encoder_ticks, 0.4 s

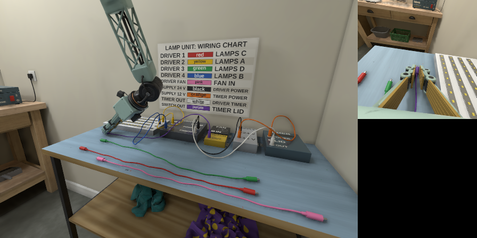R joints 21 56 101 55 62 24, 764 -24 869, -1 78 -63, 100 1 0, 13. Torso joints 145. Camera 185 -648 1155, 89 36 -29, 38 -92 0
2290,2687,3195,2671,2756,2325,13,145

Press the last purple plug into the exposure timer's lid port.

2291,2675,3202,2669,2753,2326,0,145
